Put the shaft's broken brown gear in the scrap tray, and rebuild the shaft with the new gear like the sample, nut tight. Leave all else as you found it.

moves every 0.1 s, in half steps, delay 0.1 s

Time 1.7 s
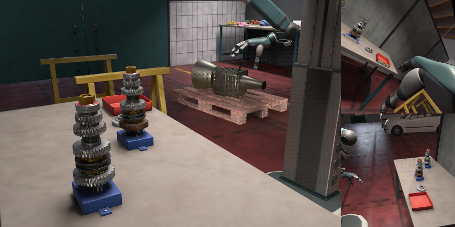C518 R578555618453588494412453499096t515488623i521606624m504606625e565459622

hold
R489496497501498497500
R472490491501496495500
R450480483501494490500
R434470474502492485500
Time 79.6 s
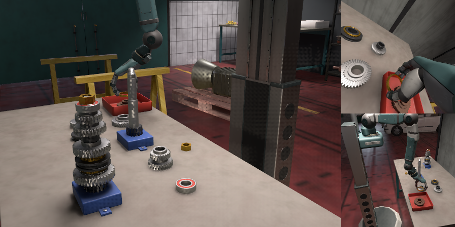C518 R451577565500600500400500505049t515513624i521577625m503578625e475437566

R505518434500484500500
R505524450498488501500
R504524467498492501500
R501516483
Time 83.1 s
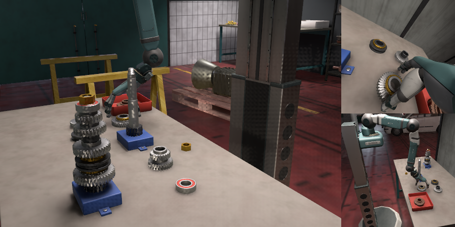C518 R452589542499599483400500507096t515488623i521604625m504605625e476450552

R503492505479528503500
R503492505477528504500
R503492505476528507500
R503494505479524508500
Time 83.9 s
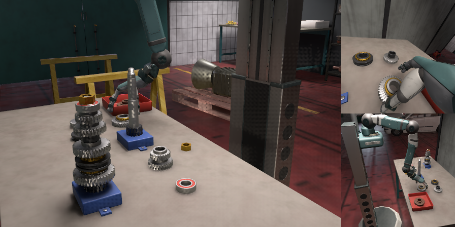C518 R452587543484591461407500538096t515488623i521605624m504606625e477453554

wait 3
Ri499501499m500492501
Ri497501499m500470495
Ri495501499m501447474
Rm502449453
Rm503470456
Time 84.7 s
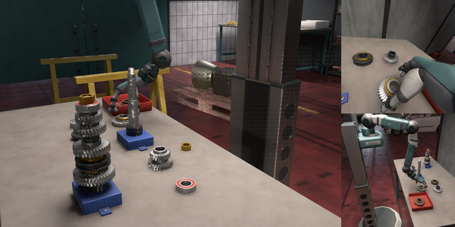C518 R452587543484591462407500538079t515488623i517602625m503562610e477453554

hold
hold
hold
hold
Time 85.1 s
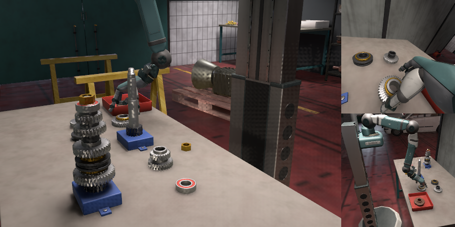C518 R452587543484591462407500538070t515488623i516602625m506544574e477453554

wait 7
R500512500
R500524500
R501530502
R501528502
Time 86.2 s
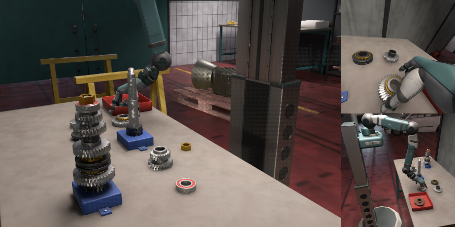C518 R452590543484591461407500538070t515488623i516602625m506544574e477457554

R501526502
R501524502
R501514502
hold
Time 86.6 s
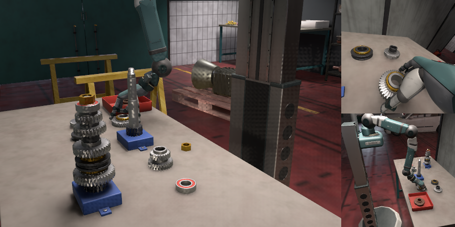C518 R453595543484591462407500538070t515488623i516603625m506544574e478462554

hold
Rt500518502i499488501
hold
Rt500515501i499493501
Rt500509501i500492502m500500499
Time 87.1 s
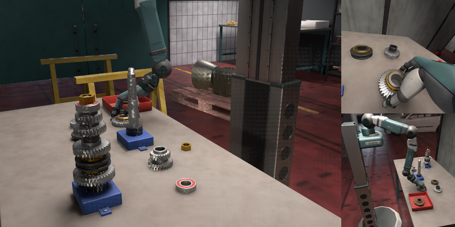C518 R453596543484591462407500538058t515497624i515597625m506544574e478462554

R500500500t500525501i501475503m500500497
Rt502540498i503457500
Rt502543497i503457498m500500497
Rt502544495i503457496m501500497
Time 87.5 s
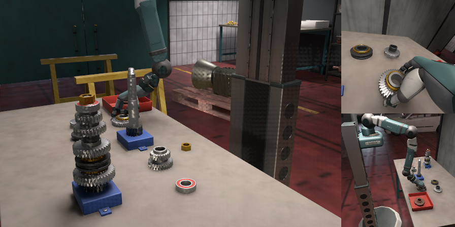C518 R453595543484591462407500538057t515498625i516596626m506544570e478462554

Rm501500497
Rt502545495m500500497
Rm500500497
R500492500
R500480500i502457497m500500497
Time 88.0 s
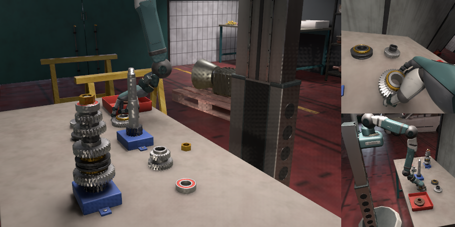C518 R453595543485591462407501538056t514499624i516596626m506544566e478461554

R498460501
R498440501
R501422495t506544496m500501498
R505396488500496500500
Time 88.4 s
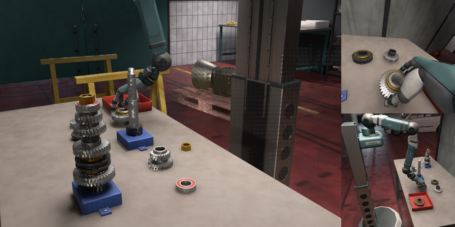C518 R453585543485591461407500538056t512499624i515596626m506544564e476451554

R507386480500494500500
R510388473498494501500
R512394470498492501500
R512392465500490500500
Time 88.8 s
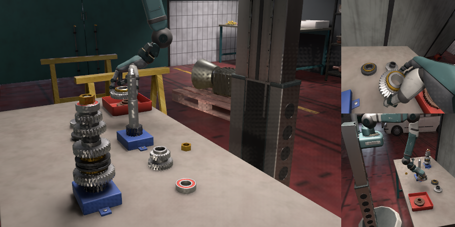C518 R455562538486591461406500533057t513499624i515596626m506545563e477428550

R511392463500490500500
R512394461500490500500
R514398457500488500500
R516400453500486500500
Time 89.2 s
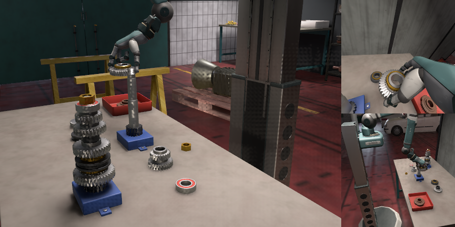C518 R457540530489591460403500525057t513499624i514596626m506545563e485406545

R519410442500484500500
R524424427498480501500
R527450416498478501500
R528478409499476498500
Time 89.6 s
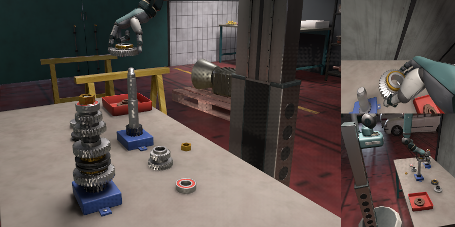C518 R462525515495591459401499511057t514499624i514596626m506545563e496391537

R524498416499478498500
R523508433500482500500
R518516452498488501500
R512522470498492501500
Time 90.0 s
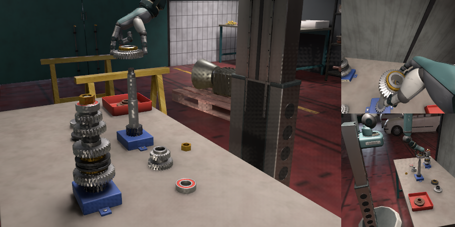C518 R467528500501591459400500498057t514499624i515596626m506545563e498393528

R506518483
Rt506544496
hold
R504492502500500500500
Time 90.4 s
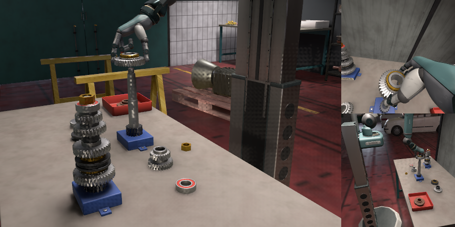C518 R467531498502591458400500496057t515499625i514596626m506545563e497397526

hold
hold
hold
R501508502
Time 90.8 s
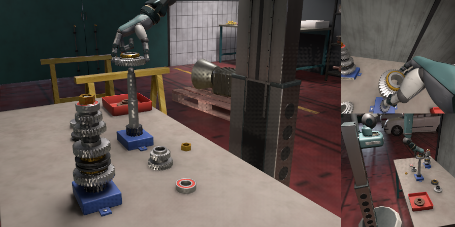C518 R467531498502591459400500496057t515499625i514596626m506545563e498397526

R501524502
R501542502
R501554502
R501562502t503544495
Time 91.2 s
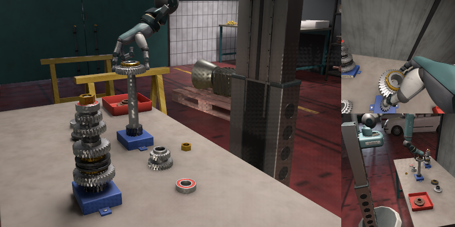C518 R467541498502591459400500496057t515499625i514596626m506545563e493407523

R501562502
R501562502
R501562502
R502560503
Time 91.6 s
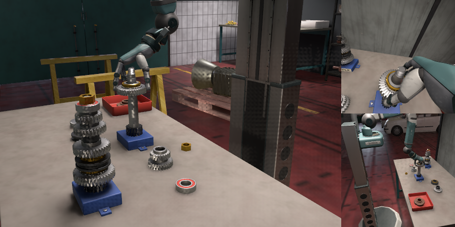C518 R467557498502591458400500496057t514499625i514596626m506545563e489423520

R500560504
R499562503
R499560503
R499550503
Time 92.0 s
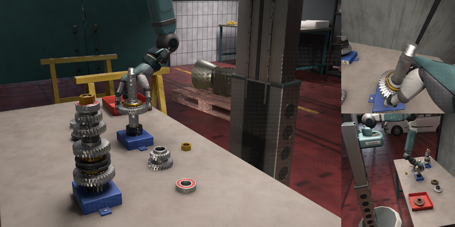C518 R467572498502591459400500496057t514498624i514595626m506545563e487438519

R499538503
R499528503
R499522503
R501510502
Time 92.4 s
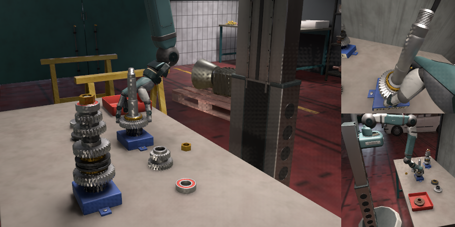C518 R467581498502591458400500496057t514498624i514595626m506545563e488447520

hold
hold
hold
R500502500t501523500i501478501
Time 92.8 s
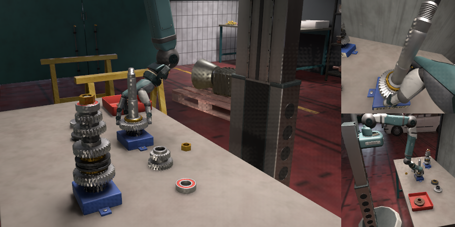C518 R467581498502591458400500496057t515498624i514595626m506545563e488447520

R500500500t499500500i500499500
Rt500498500i500502500
Rt500496500i500504500
Rt501492499i501507499m500499503
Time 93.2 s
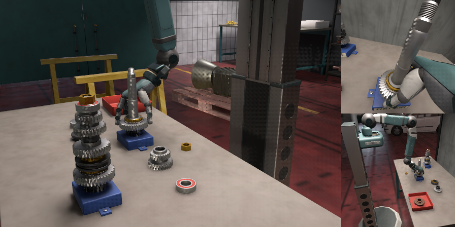C518 R467581498502591458400500496063t514494624i514599625m506545563e488447520

Rt501492498i501507498m500499507
Rt501495499m500498507
Rt500499500m500499507
Rm500500505
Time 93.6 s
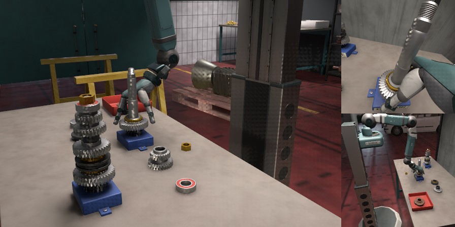C518 R467581498502591458400500496071t515487623i515603625m506543570e488447520

Rm500500502
R499498503m500501503
R500496519500504500500
R498492540500510500500
R497488558500514500500
